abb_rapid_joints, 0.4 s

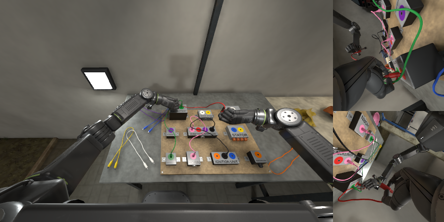R joints -11 63 7 115 132 -54 -151, 449 -246 237, 82 50 -29, -52 85 0, 0, tips 16 30 90, 16 48 91, 5 37 53, -9 36 47, -18 35 42. L joints 52 13 -56 58 111 -54 -148, 612 -63 119, 62 -62 -47, 71 71 0, 0, tips 14 -33 89, 16 -49 90, 5 -37 56, -8 -34 51, -17 -33 46. Torso joints 822. Base. Head 0 50. Camera 130 -2 623, 64 0 -77, 0 -100 0
T_ROB_R: MoveAbsJ [-10.5,63.3,6.9,115.3,132.1,-53.7,-150.9], vmax, fine, tool0;
T_ROB_R: g_MoveTo 0.3;
T_ROB_R: Set_thumb [15.6,29.6,89.9];
T_ROB_R: Set_index [16.0,47.6,91.5];
T_ROB_R: Set_middle [5.4,37.5,52.6];
T_ROB_R: Set_ring [-8.7,36.0,46.7];
T_ROB_R: Set_little [-18.4,35.0,42.3];
T_ROB_L: MoveAbsJ [52.4,13.4,-55.8,58.1,111.3,-53.7,-147.6], vmax, fine, tool0;
T_ROB_L: g_MoveTo 0.0;
T_ROB_L: Set_thumb [14.3,-32.6,89.1];
T_ROB_L: Set_index [15.8,-49.3,90.5];
T_ROB_L: Set_middle [5.0,-37.0,56.4];
T_ROB_L: Set_ring [-7.9,-33.9,51.4];
T_ROB_L: Set_little [-17.4,-32.9,46.2];
Set_torso [822.1];
Set_base [0.0,0.0,0.0];
Set_head [0.1,50.0];

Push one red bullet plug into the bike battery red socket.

T_ROB_R: MoveAbsJ [-10.7,63.3,7.1,115.3,132.1,-53.7,-151.0], vmax, fine, tool0;
T_ROB_R: g_MoveTo 0.0;
T_ROB_R: Set_thumb [17.6,44.6,80.9];
T_ROB_R: Set_index [18.4,32.6,81.4];
T_ROB_R: Set_middle [5.4,37.5,52.5];
T_ROB_R: Set_ring [-8.8,36.2,46.4];
T_ROB_R: Set_little [-18.1,35.0,42.3];
T_ROB_L: MoveAbsJ [52.3,13.4,-55.8,58.2,111.3,-53.6,-147.7], vmax, fine, tool0;
T_ROB_L: g_MoveTo 30.5;
T_ROB_L: Set_thumb [12.3,-10.2,92.2];
T_ROB_L: Set_index [12.8,-70.1,91.8];
T_ROB_L: Set_middle [5.6,-36.8,62.6];
T_ROB_L: Set_ring [-7.9,-32.9,54.2];
T_ROB_L: Set_little [-16.9,-32.9,46.8];
Set_base [0.0,0.1,0.0];
Set_head [-0.1,50.1];
